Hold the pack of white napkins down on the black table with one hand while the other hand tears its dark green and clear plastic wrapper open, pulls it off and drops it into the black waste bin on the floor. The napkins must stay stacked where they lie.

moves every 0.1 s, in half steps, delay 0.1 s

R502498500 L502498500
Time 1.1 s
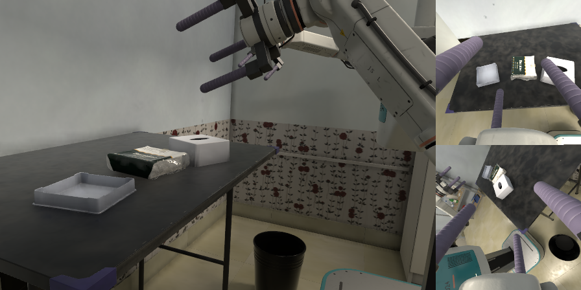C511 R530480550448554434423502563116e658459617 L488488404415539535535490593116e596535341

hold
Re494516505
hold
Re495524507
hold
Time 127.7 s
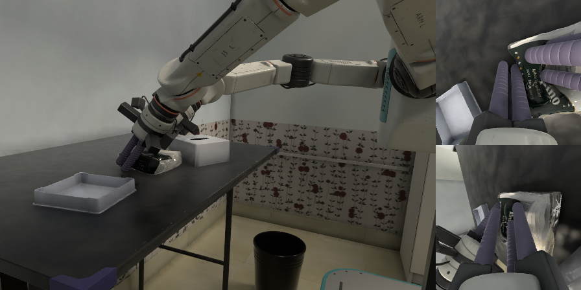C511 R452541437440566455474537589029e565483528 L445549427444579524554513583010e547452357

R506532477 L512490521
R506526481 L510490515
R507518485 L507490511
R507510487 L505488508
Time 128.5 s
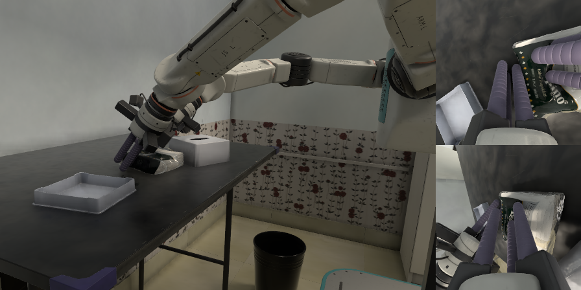C511 R453539437441566454473538589030e565481530 L445546426445579527556511582014e550452354

R534458523 L501446494e514486495
R539456530 L502440496e514488495
R537460528 L499444494e512490495
R531476523 L500458496
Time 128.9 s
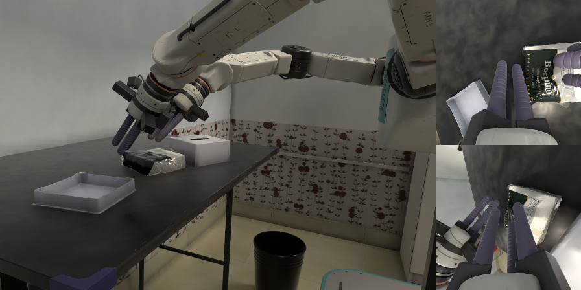C511 R460530441440566454473538589030e567472541 L444534424445579527556511582014e554449352

R524492516 L502472498
R513500509 L502486500
hold
hold
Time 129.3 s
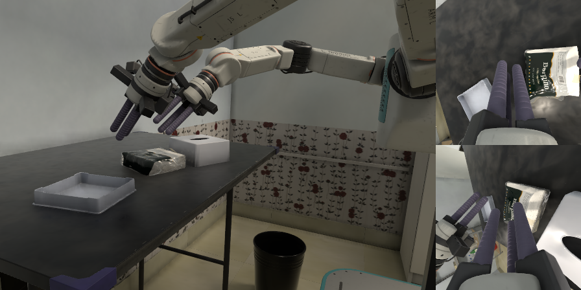C511 R463528444440566454473538588030e568470545 L444529424445579527556511582014e555448352

hold
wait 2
R506498499
hold
R504498500
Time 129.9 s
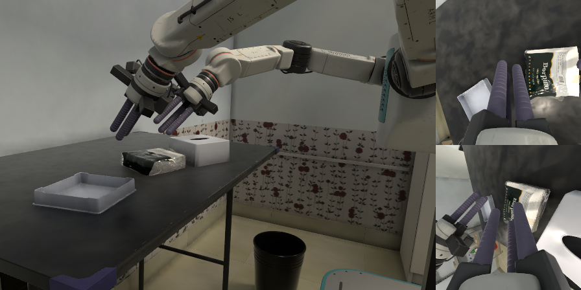C511 R464528444441566454473538588030e568470545 L444529424445579527556511582014e555448352

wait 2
R506498499502498500540 L510498497498514500500
R508498499502496498540 L515498492498528498500
R508498497502496498540 L517498490500534498500
R506500499504496498529 L517498492500534498500
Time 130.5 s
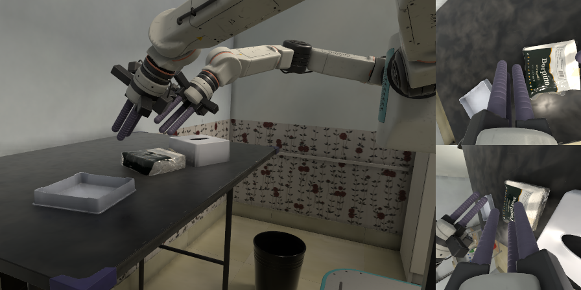C511 R464528444442567453472538588055e568470545 L446529423450580534567511574014e557455347

R506500499504494498500 L519498494498534498500
R506498501502494498500 L519498494498534498500
R506498501502496498500 L519498494498536496500
R506498499504496498500 L519498492498536496500
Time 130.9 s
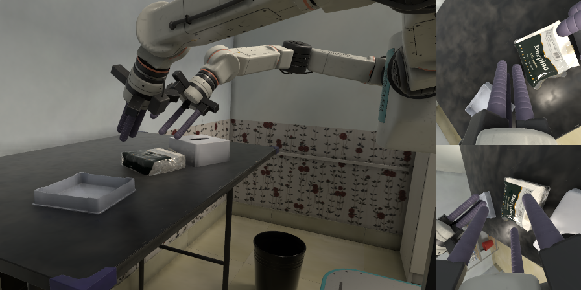C511 R465528443445569453469536588071e568470544 L449530421462581545584510554014e558463344

R506498497504494498500 L519498492498534498500
R504498500502494498500 L519500494498532498500
R504500502502496496500 L519498494498534496500
R504500502504496498500 L520498496498534496500
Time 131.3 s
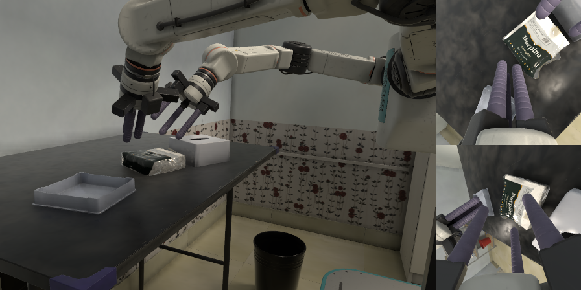C511 R466529443449571452466535588071e567471543 L453530420476582552595509530014e556464345

R506500499504494498500 L520498496498534498500
R506498501502494498500 L521498494498534498500
R504498502502496498500 L521496494498534498500
R504498502502496498500 L521498494498534498500
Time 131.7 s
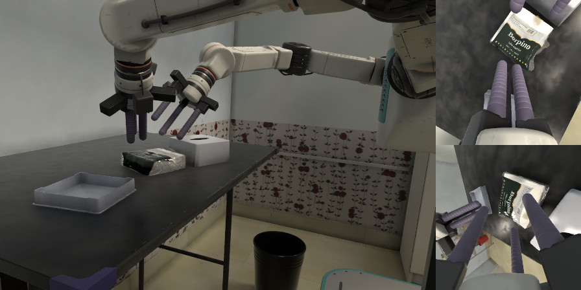C511 R466529443452573452464534587071e567472542 L456530418491583555600507505014e552462348

R504498500504494498500 L519498494498534496500
R504500500504496496500 L519498494498534496500
R504500500502496496500 L520498496498534498500
R504500500502496498500 L521498494498534498500
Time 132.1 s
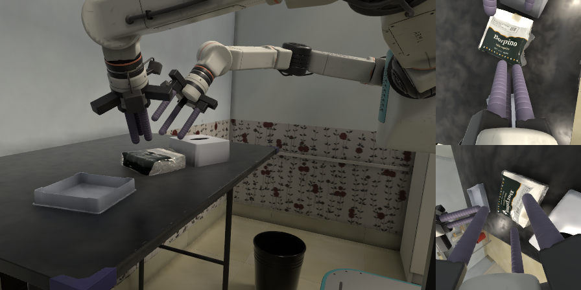C511 R466529443456576452462533586071e567472540 L460530417507584554598505479014e548459353

R504502500502496500500 L519496494498534496500
R502506500 L520498496498534496500
R498512498 L522508500498534498500
R498516496 L525518506498534498500
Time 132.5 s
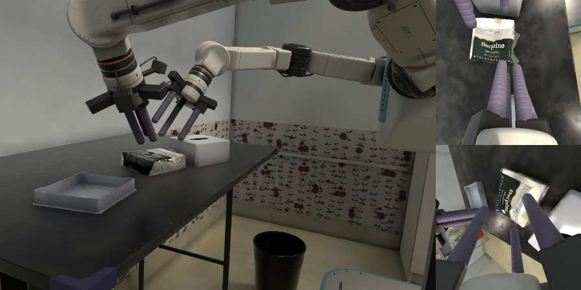C511 R466531442458576451460532586071e566474539 L464530416523584549589503454014e543456359

R499518494 L527530511498534496500e468494541
R500518496 L526536515498530498500e468498539
R500510498 L517524512498518498500
hold
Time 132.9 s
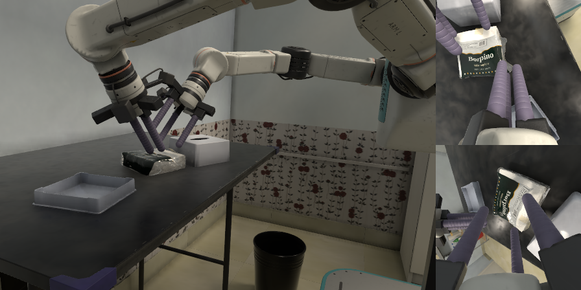C511 R465535441458576451460532586071e566476537 L469537418535584541576500435014e538455366

L504496500
L504496500500500502500
hold
hold
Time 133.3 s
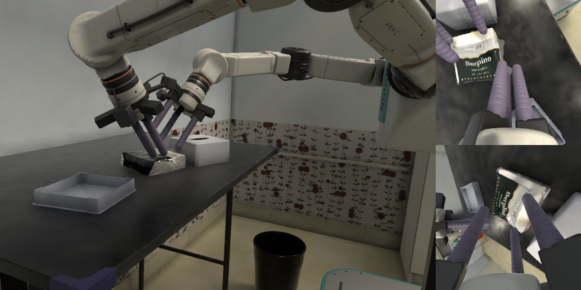C511 R465535441457576451460532586071e566476537 L469538418535585540575500434014e538455366

hold
hold
hold
R504510502 L509514507
R504520502 L516530514
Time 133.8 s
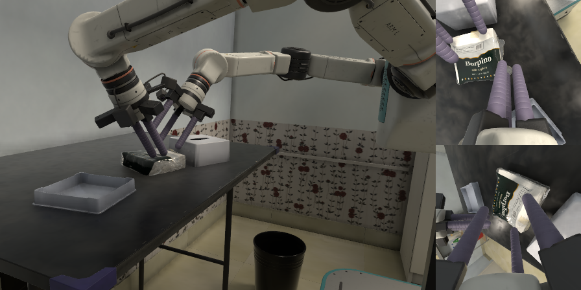C511 R465536441457576452460532586071e566477538 L470539419535585540575500434014e538456365

R502520502 L511536511
R502514500 L505532506
L504528502
L504524500
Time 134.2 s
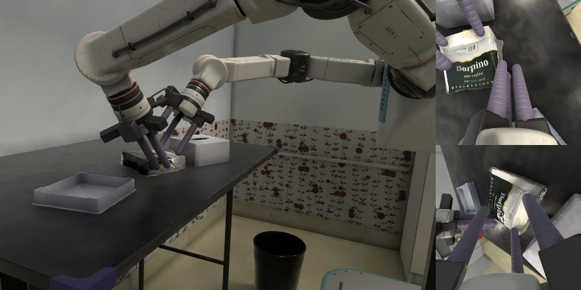C511 R465539441457576451460532586071e566478537 L471546420535585540575500434014e537459365

L502518500
L500510500
hold
hold
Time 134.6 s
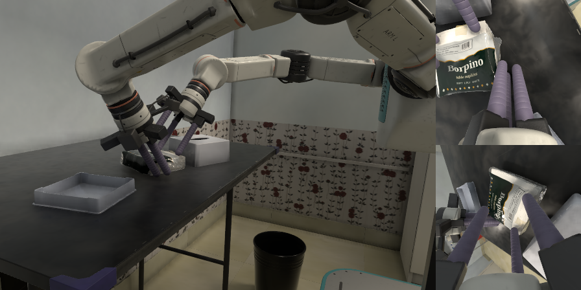C511 R465539441457576452460532586071e566478537 L471549420535585540575501434014e536460365

L500502498
R502502500 L495502494
L493502491
L493502489
L491502487
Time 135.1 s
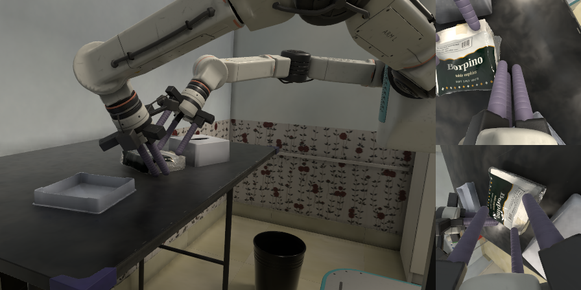C511 R465539441457576452460532586071e566479537 L470549420535584541575500434014e536460366

L493502487
R502502500 L493502487
L493502487
L493502487
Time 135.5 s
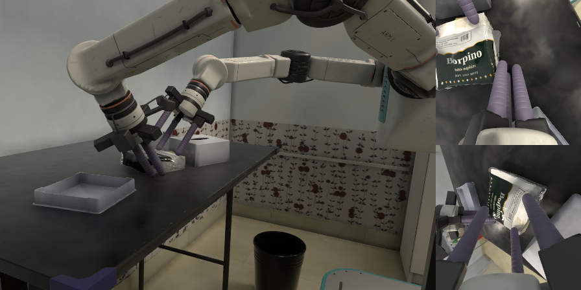C511 R465539441457576452460532586071e566479537 L468549418535584541575501434014e535461367

L495502488
L497502490
hold
hold
